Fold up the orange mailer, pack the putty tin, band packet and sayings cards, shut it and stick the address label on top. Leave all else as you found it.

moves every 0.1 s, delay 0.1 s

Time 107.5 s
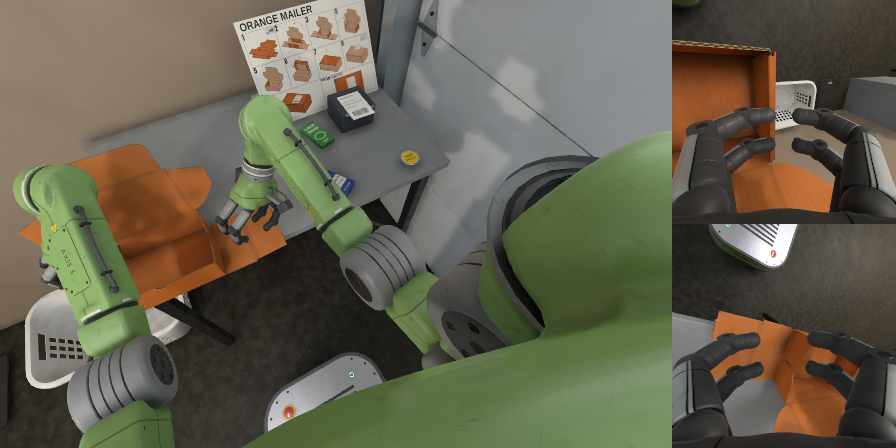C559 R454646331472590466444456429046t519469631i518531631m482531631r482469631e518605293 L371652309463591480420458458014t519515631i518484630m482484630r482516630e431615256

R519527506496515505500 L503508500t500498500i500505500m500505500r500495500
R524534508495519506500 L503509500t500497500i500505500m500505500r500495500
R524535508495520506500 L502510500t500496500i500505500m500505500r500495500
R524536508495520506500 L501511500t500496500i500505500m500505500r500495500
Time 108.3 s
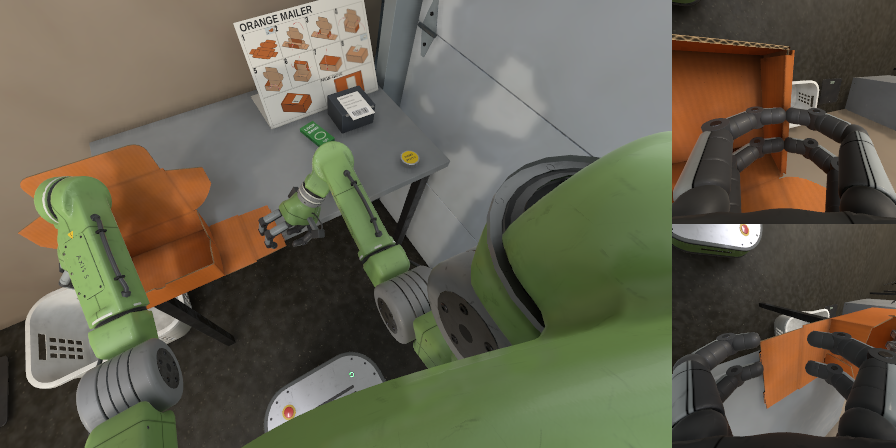C559 R467668337447581473428441463046t519469631i518531631m482531631r482469631e530620283 L371659310462590481420457459000t519508631i518494631m482494631r482507631e431618255

L500518498
L500514498
L500509498
L499508498
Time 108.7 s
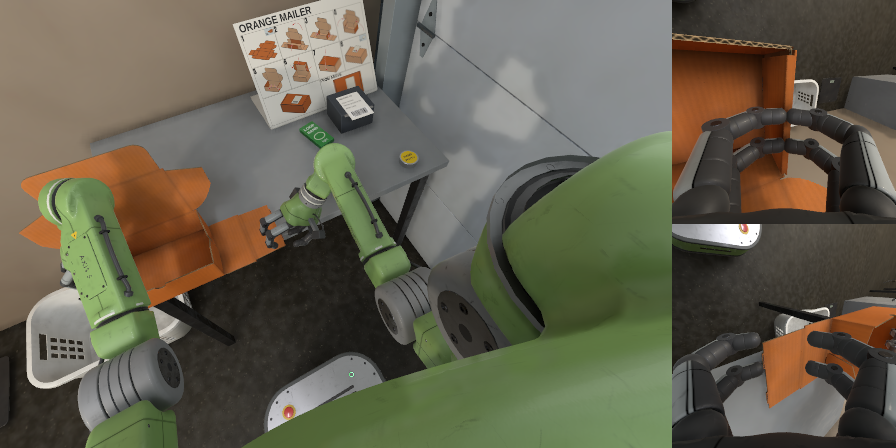C559 R466668337448581473428441463046t519469631i518531631m482531631r482469631e530620283 L370660310461590481420457459000t519509629i518495630m482494630r482508629e430618256

hold
L500508498
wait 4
R498499500
hold
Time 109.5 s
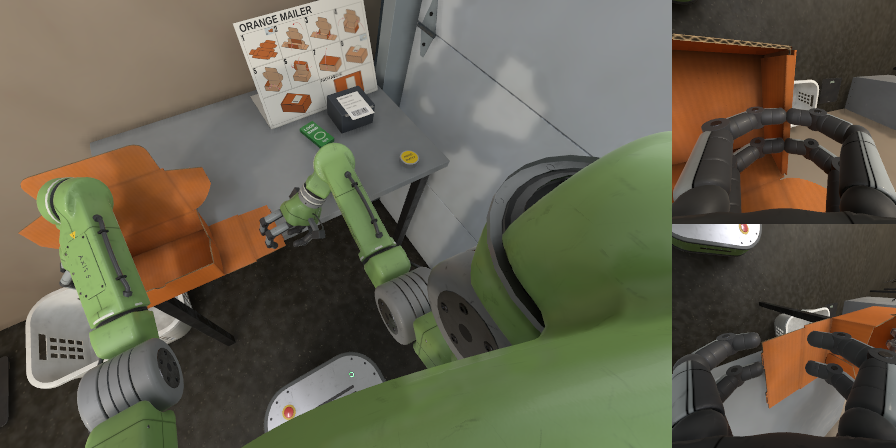C559 R467668337448581473428441463046t519469631i518531631m482531631r482469631e530620283 L371659310462590481420457459000t519509629i518495630m482494630r482507629e431618256

hold
hold
R500512499500501500500
R499525499
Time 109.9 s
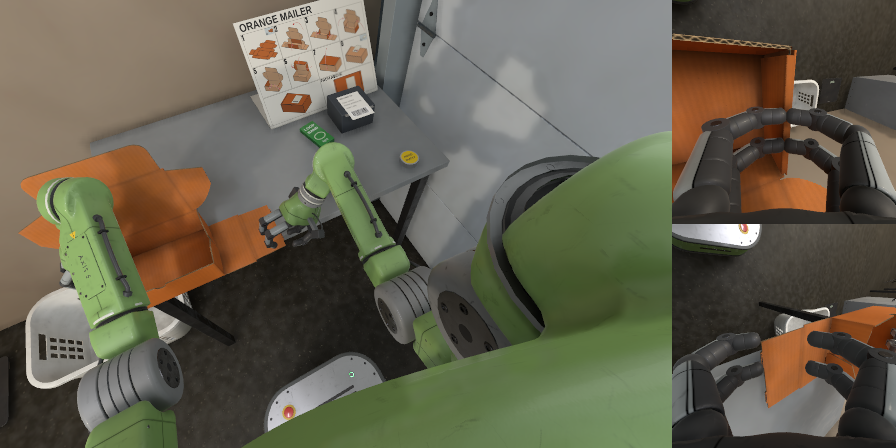C559 R466669337448581473428441463046t519469631i518531631m482531631r482469631e530621283 L371660310462590481420457459000t519509629i518495630m482494630r482507629e431618256

R497529498
R493524497
R486515493
R480504490
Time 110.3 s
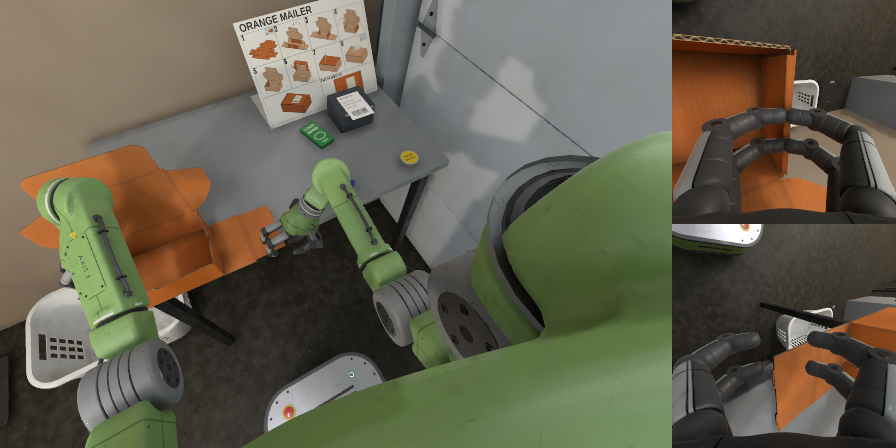C559 R465679336448581473428441464046t519469631i518531631m482531631r482469631e530624283 L371659310462590481420457459000t519509629i518495630m482494630r482507629e431618256

R481491490500501501500
R486481493499501503500
R491472497498500505500
R494467500497499506500
